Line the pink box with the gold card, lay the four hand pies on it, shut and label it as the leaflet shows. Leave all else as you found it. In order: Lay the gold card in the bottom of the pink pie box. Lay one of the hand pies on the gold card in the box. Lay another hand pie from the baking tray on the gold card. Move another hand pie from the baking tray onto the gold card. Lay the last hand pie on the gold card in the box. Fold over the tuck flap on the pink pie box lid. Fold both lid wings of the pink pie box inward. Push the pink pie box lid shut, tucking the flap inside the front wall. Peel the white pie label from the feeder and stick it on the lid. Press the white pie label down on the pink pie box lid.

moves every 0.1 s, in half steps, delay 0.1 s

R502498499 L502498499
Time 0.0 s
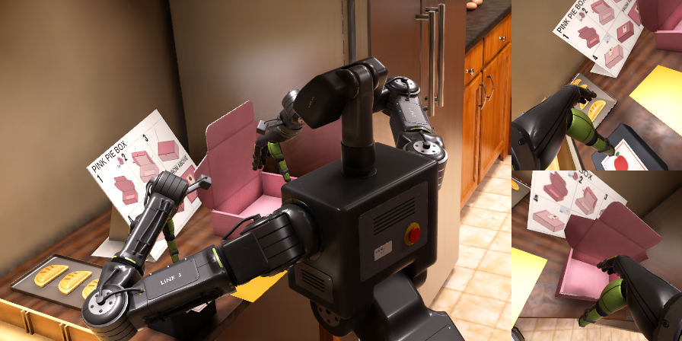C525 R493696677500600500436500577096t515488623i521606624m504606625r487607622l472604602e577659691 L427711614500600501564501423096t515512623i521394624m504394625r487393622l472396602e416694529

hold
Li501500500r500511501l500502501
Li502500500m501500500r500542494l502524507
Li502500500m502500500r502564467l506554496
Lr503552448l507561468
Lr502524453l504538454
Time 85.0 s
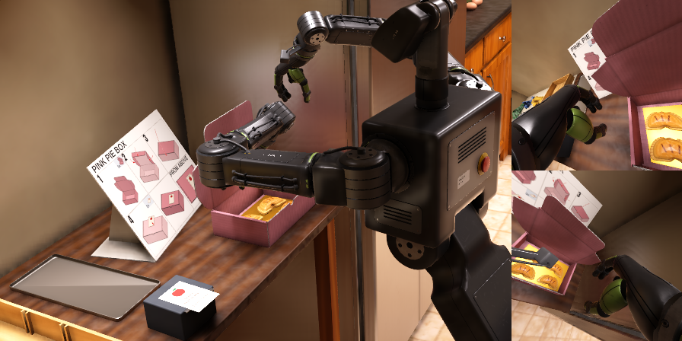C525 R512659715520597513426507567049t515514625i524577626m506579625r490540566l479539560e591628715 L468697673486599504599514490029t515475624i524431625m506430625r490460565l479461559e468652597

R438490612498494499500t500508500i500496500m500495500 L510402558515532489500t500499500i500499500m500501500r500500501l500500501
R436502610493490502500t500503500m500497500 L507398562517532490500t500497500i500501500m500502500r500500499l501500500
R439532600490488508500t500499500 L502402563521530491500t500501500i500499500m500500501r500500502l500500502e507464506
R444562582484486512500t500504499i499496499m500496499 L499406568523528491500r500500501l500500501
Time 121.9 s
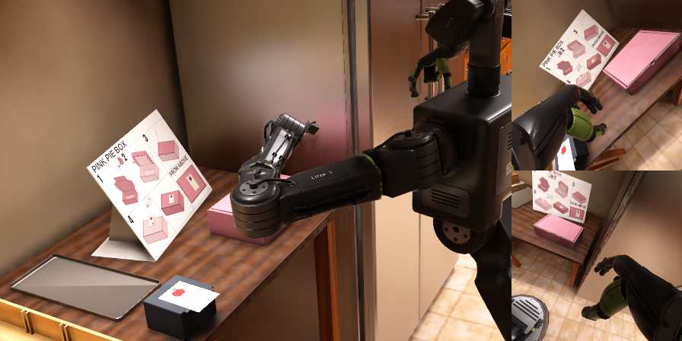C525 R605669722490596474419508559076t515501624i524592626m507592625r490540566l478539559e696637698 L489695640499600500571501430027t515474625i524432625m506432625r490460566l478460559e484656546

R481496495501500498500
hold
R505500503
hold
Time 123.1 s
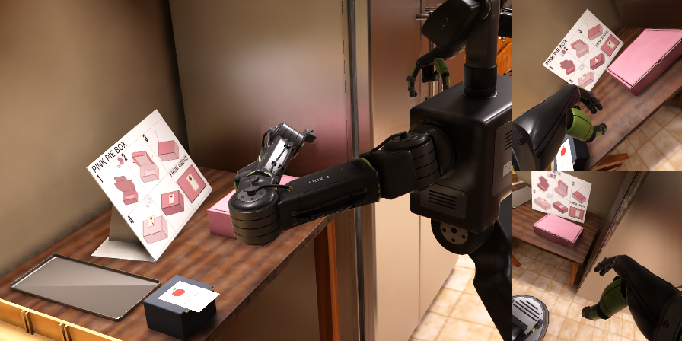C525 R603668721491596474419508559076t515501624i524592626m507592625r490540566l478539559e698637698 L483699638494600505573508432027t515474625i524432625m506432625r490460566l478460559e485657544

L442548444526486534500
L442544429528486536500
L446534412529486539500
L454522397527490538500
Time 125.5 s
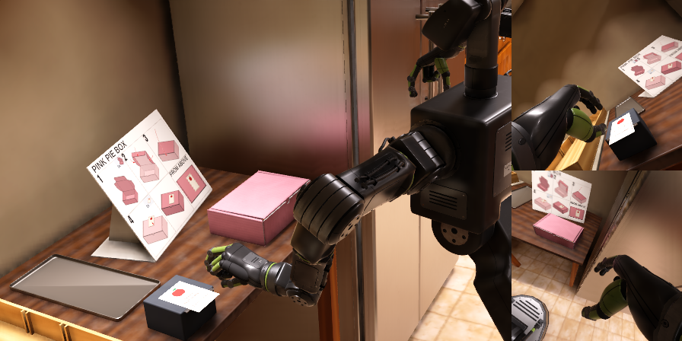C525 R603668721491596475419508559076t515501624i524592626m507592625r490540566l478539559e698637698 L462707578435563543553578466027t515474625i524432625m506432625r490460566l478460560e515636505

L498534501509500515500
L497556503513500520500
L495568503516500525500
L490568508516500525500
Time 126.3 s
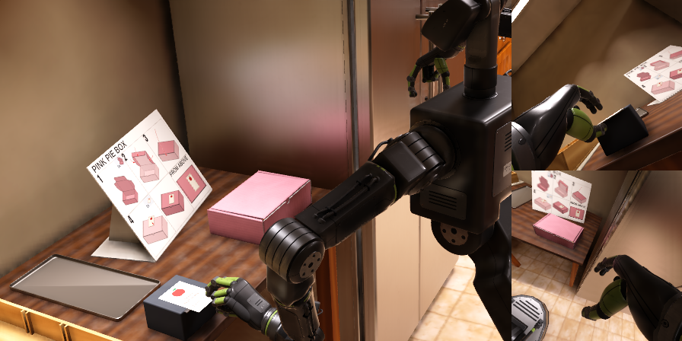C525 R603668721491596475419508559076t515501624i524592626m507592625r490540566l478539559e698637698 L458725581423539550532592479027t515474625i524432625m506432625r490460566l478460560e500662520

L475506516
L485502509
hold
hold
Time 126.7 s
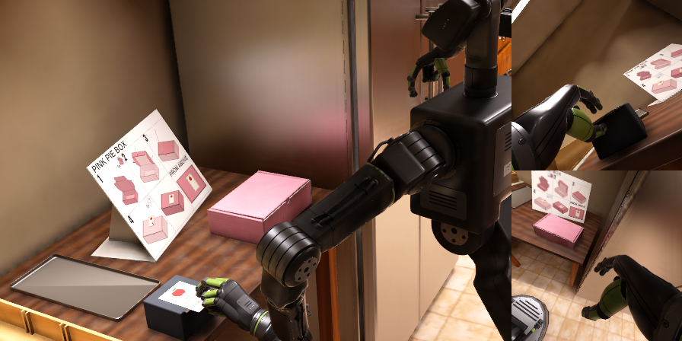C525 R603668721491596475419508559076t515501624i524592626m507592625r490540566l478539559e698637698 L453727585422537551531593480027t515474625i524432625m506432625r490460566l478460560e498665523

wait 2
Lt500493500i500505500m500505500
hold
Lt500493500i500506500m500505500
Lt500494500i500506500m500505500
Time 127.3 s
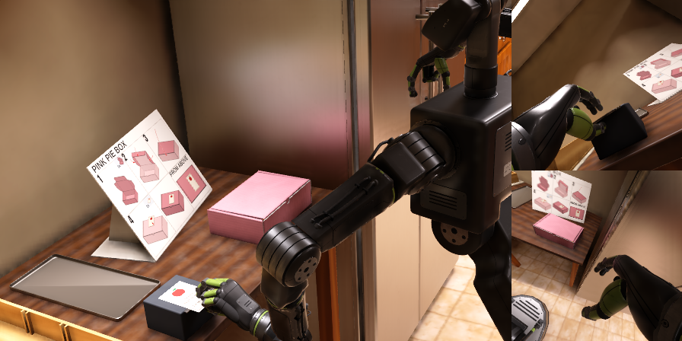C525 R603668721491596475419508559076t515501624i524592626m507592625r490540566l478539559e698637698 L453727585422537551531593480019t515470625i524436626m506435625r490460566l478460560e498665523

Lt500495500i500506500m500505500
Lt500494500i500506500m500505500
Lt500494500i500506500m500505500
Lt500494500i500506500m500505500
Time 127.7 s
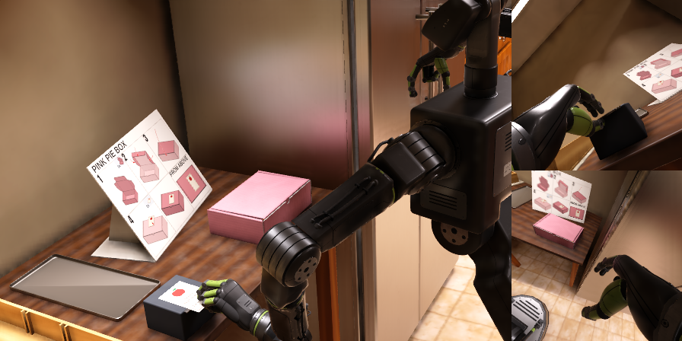C525 R603668721491596475419508559076t515501624i524592626m507592625r490540566l478539559e698637698 L453727585422537551531593480006t515463625i524443626m506441625r490460566l478460560e498665523

Li499505500m500505500
Lt500498499i499502499m500505500
Lt501493497i499505498m500502499
Lt501487495i498507497m499503497r500500497l501500498
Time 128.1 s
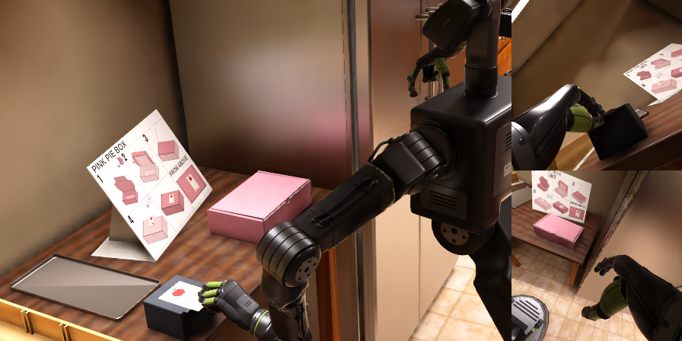C525 R603668721491596475419508559076t515501624i524592626m507592625r490540566l478539559e698637698 L453727585422537551531593480000t515460626i524446627m507446626r490460566l478460560e498665523

Lt502483493i498509496m499505496
Lt501485494r500500497l501500497
Li498509497r500500497
Lr500500497l501500498
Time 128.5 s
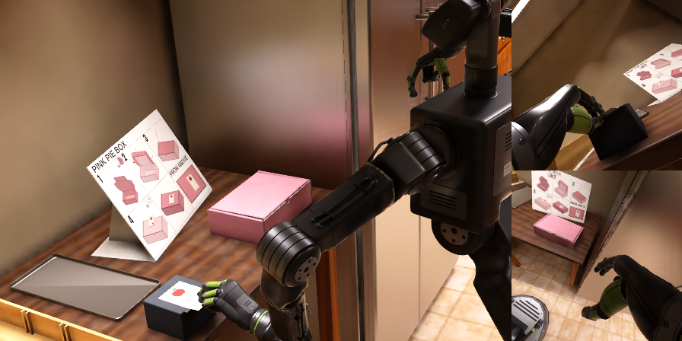C525 R603668721491596475419508559076t515501624i524592626m507592625r490540566l478539559e698637698 L453727585422537551531593480000t515458624i524446626m506446625r490460563l479460557e498665523

Lr500500497l500500498
L502488499r500500497l500500498
L505474497
L505454497t501486495r500499497l500499498
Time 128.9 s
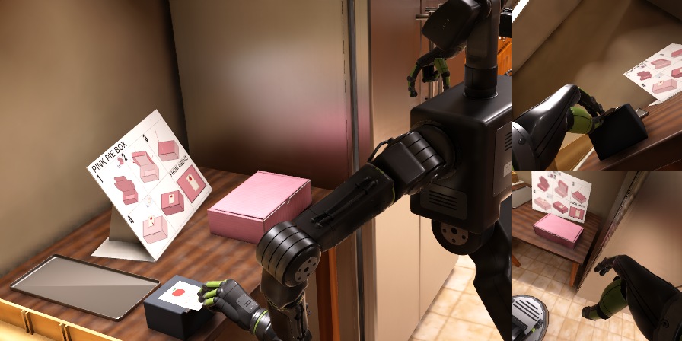C525 R603668721491596475419508559076t515501624i524592626m507592625r490540566l478539559e698637698 L453726585422537551531593480000t515458624i524447626m506446625r490460560l479460555e499665522

L505434497
L504420499
L502418499r499499499l500499498
L502432499
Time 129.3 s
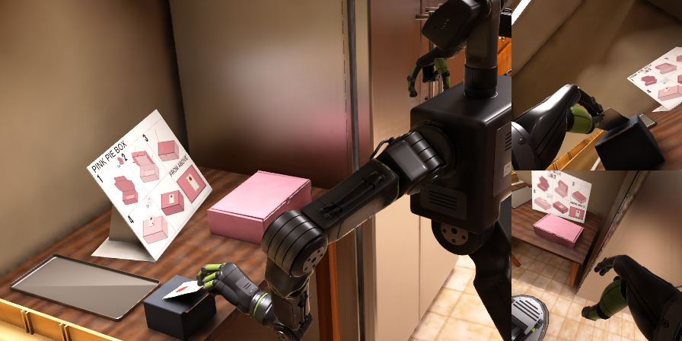C525 R603668721491596475419508559076t515501624i524592626m507592625r490540566l478539559e698637698 L453716584422538550532593480000t515457624i524448626m506446625r490459557l479459553e502655516

L502452499
L500476500t502487495r500498499
hold
hold
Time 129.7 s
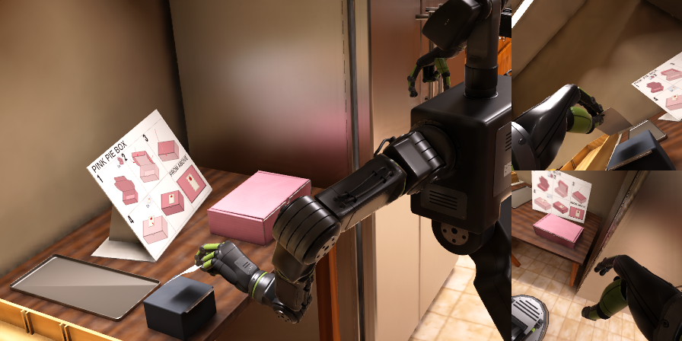C525 R603668721491596475419508559076t515501624i524592626m507592625r490540566l478539559e698637698 L454703584422538550532593480000t515457624i524448626m506446625r490458556l478459551e507647511

L500498500
L501498502
L506498518
L510498540
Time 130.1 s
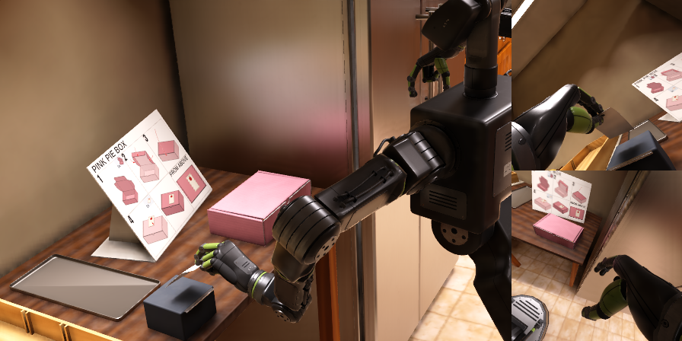C525 R603668721491596475419508559076t515501624i524592626m507592625r490540566l478539559e698637698 L454703584422537551532593480000t515457624i524448626m506446625r490457556l478459551e507648511

L519498569
L525496593500498500500
L531496613
L534498624e454562567
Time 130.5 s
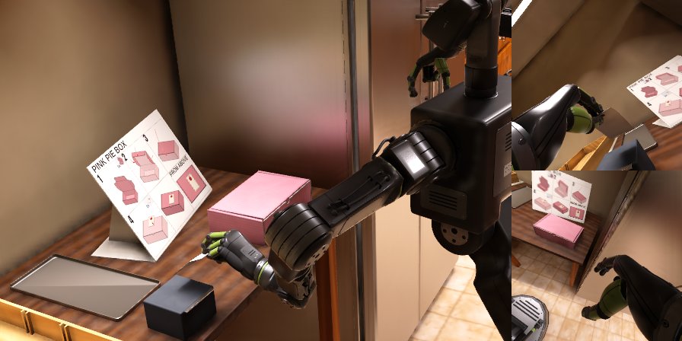C525 R603668721491596475419508559076t515501624i524592626m507592625r490540566l478539559e698637698 L457703595422537550531593480000t515457624i524448626m506446625r490457556l478459551e502654516

L537498629e451564584
L537496627
L537496627
L538496625502498501500
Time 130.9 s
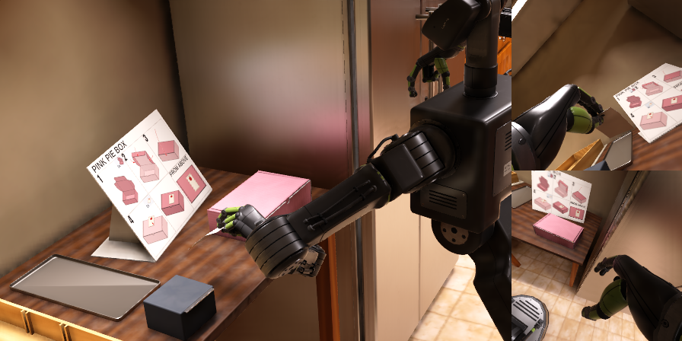C525 R603668721491596475419508559076t515501624i524592626m507592625r490540566l478539559e698637698 L465702625422537550531593480000t515457624i524448626m506446625r490457556l478459551e493668533

L538498625e481558621
L538500625e490550626
L538500625e501544624
L538502625499500498500e514542623
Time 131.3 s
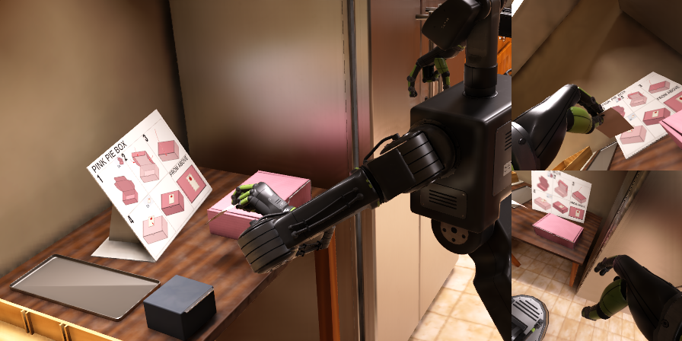C525 R603668721491596475419508559076t515501624i524592626m507592625r490540566l478539559e698637698 L473702652421537549531593481000t515457624i524448626m506446625r490457556l478459551e488681558

L538502624e524534624
L540502624500500500500e532528622
L540504624e543524621
L539506622501500498500e553518615
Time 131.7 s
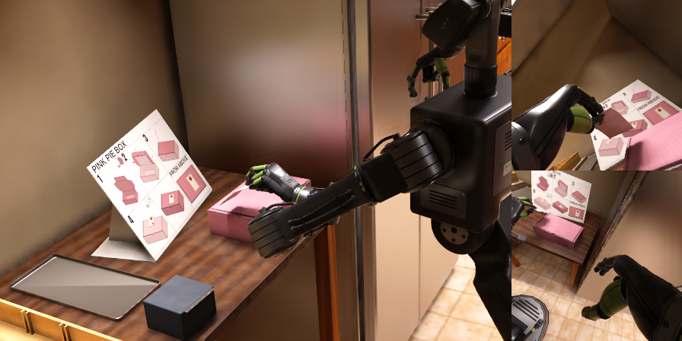C525 R603668721491596474419508559076t515501624i524592626m507592625r490540566l478539559e698637698 L481703680421537549531593480000t515457624i524448626m506446625r490457556l478459551e493688585

L535506610501500498500e556510603
L529506594e556506589
L521504570500500500500e543502565
L513502545
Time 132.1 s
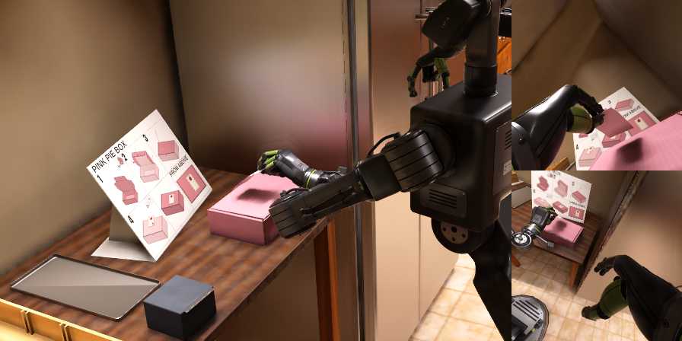C525 R603668721491596474419508559076t515501624i524592626m507592625r490540566l478539559e698636698 L489704705421537548532593481000t515457624i524448626m506446625r490457556l478459551e505691607

L506500518
L501498502
Lt501488495i497509496
hold
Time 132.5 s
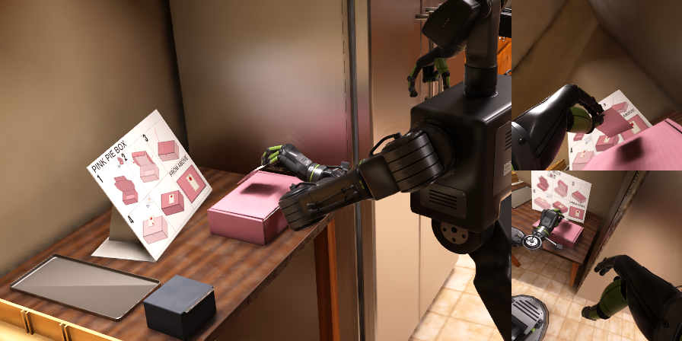C525 R603668721491596474419508559076t515501624i524592626m507592625r490540566l478539559e698637698 L491704711421537548532593481000t515457624i524448626m506446625r490457556l478459551e509691613

hold
hold
L499498496
L500498494
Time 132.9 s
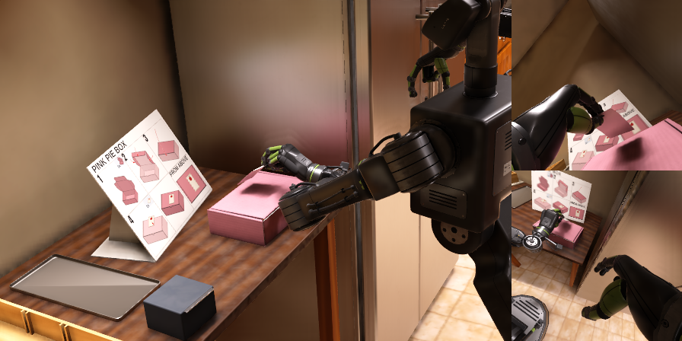C525 R603668721491596474419508559076t515501624i524592626m507592625r490540566l478539559e698637698 L491704711421537548532593480000t514458624i523448625m506446625r490457556l478459551e509691613

hold
hold
hold
L503514495500502500500
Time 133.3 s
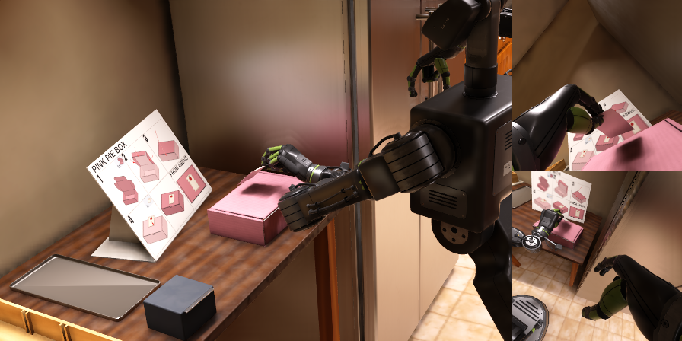C525 R603668721491596474419508559076t515501624i524592626m507592625r490540566l478539559e698637698 L491704711421537548532593480000t514458624i523449625m506446625r490457556l478459551e508691613

L508532494500504500500
L508544494
L508546494
L510546492
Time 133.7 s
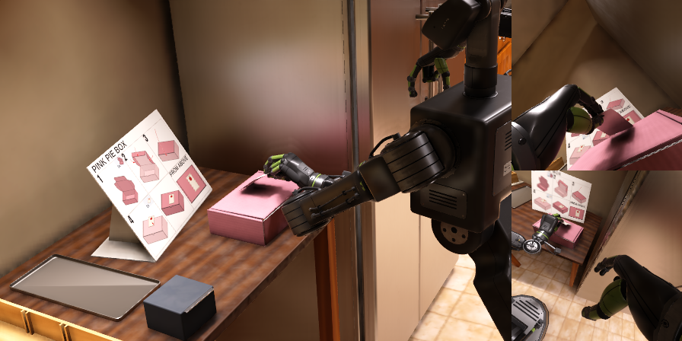C525 R603668721491596474419508559076t515501624i524592626m507592625r490540566l478539559e698637698 L492712710422538549532593480000t514458624i523449625m506446625r490457556l478459551e510694612

L513542489t502488496i498507497m500506497
L513534489
L511524490e511506505
L506512493
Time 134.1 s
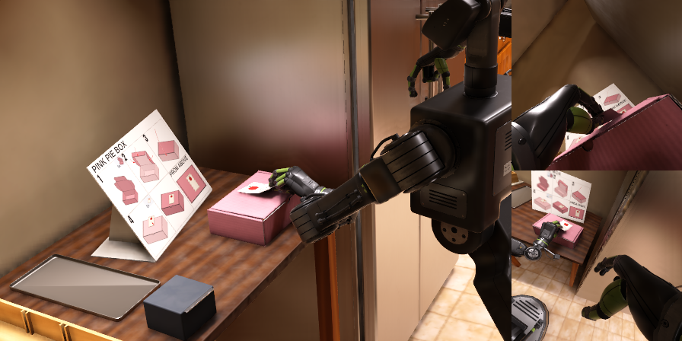C525 R603668721491596474419508559076t515501624i524592626m507592625r490540566l478539559e698637698 L495721709422537550531593480000t514458624i523448625m506446625r490457556l478459551e514698612

hold
hold
hold
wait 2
L499496498
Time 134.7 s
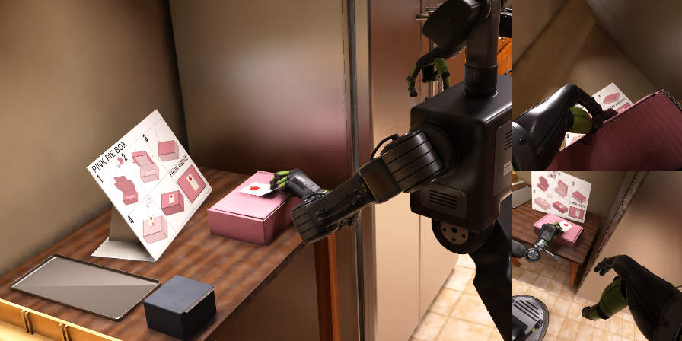C525 R603668721491596474419508559076t515501624i524592626m507592625r490540566l478539559e698637698 L495722708422538550532593480000t514458624i523448625m506446625r490457556l478459551e515698612

hold
hold
hold
L498496499496500493500t501494498i500504498m500503498
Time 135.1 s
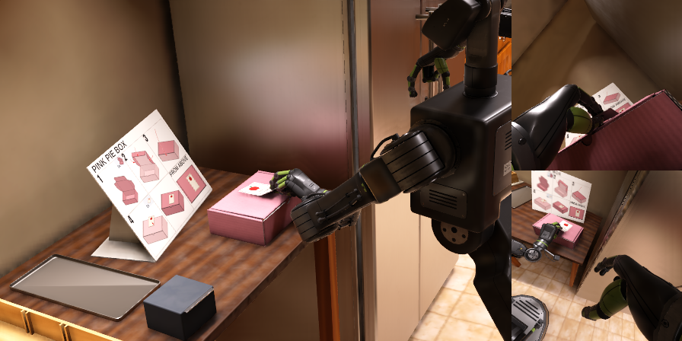C525 R603668721491596474419508559076t515501624i524592626m507592625r490540566l478539559e698637698 L495722708422538550532593480000t514458624i523448625m506446625r490457556l478459551e515698612

L496492499490500483500t499500500i500501500m500501500
L494490500484500473500t500502500i500498500m500498500
L493490502480500466500t500504500i500496500m500496500
L491488504477500461500t500511500i500488500m500489500r500501502l500501501
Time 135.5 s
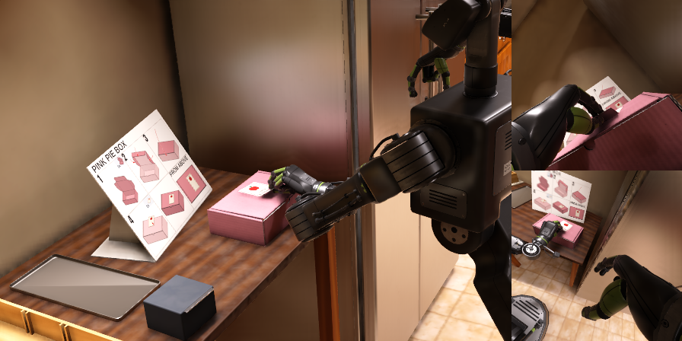C525 R603668721491596474419508559076t515501624i524592626m507592625r490540566l478539559e698637698 L494721709428553545545585472000t514459624i523447625m507445625r490457556l478459551e512697611

L491488504475500460500t501519500i500484500m500487501r500500504l501503503
L488490505475500460500t501520499r500501505l501502505e480472505
L490494506474500458500t501518499r500503505e483470510
L491498504474500458500t501516500r500503504e488472513
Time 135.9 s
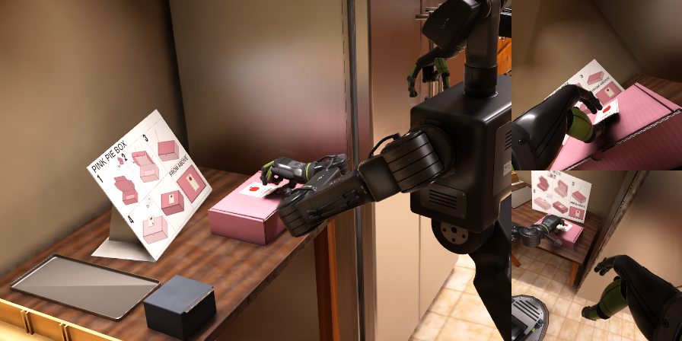C525 R603668721491596474419508559076t515501624i524592626m507592625r490540566l478539559e698637698 L493720710447578533566562458026t515472623i523431625m507432626r490458560l479461555e508693610

L491500504474500458500t501512501r500502503l500499503
L490502506476500459500r500500502
L490502506476500459500t500507502r500500502l500500502
L491504504474500458500t500504502l500500501
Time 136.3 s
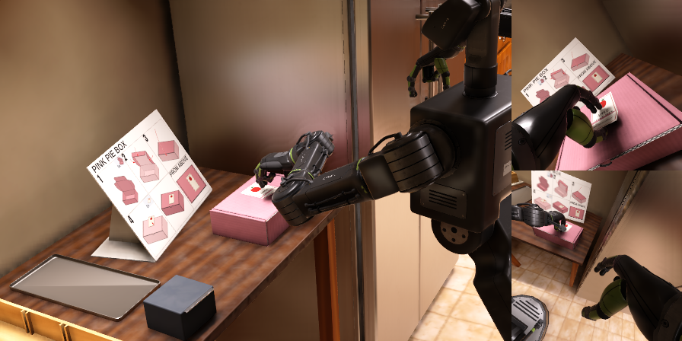C525 R603668721491596474419508559076t515501624i524592626m507592625r490540566l478539559e698637698 L491721711471594518579535450036t515481623i523430625m507431626r490460564l479460558e506687613

L489504503476500459500t500501502r500500502l500500501
L491506502477500461500t500497501l500500501
L493508502478500463500t501494500
L494506500483500471500t501492500
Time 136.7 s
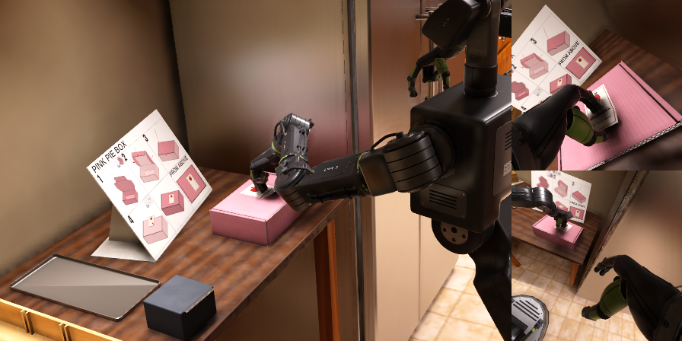C525 R603668721491596474419508559076t515501624i524592626m507592625r490540566l478539559e698637698 L490723711504600498584496447039t515485625i523430625m507431626r490460566l478460559e508681620

L498508499489500480500t501493499i500502500m500503499r500500499
L501510496492500490500t501489498i500504499m500505498r500500498l501500498
Lt501484497i500507499m499507498r500500497
Lr500500497l501500497
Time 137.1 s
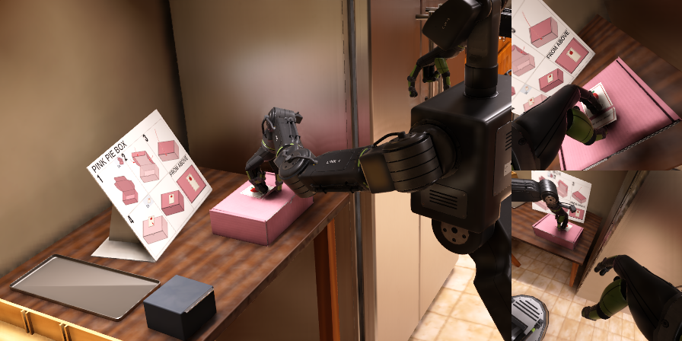C525 R603668721491596474419508559076t515501624i524592626m507592625r490540566l478539559e698637698 L490722711517598490583481447029t514479624i523434624m507435624r490460565l479460558e511676626

Lt502487498i500504500m500505499r500500497
Lt501492499i500502500r500500497l500500498
Lt501496500m500502501r500500497l500500498
Lt500498500m500500501
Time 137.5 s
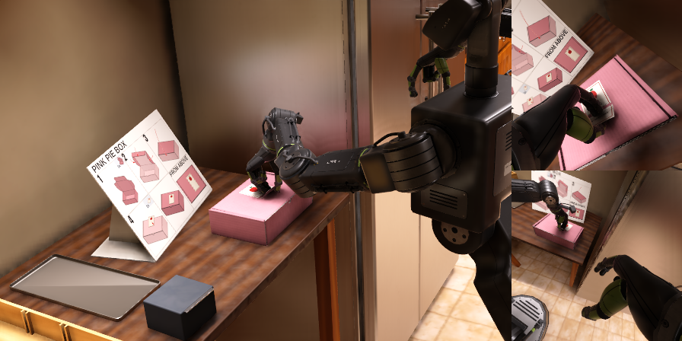C525 R603668721491596474419508559076t515501624i524592626m507592625r490540566l478539559e698637698 L491723711517598490583480447017t515471623i523439624m506440623r490460561l479460556e511676626

L499504496t500499500i500499500m500499500r500500501l501500500
L502504492t500501500i500498500m500498500l500500502
L504504491t500503500i500496500m500496500
L507502489t500506500i500494501m500494501l500500501
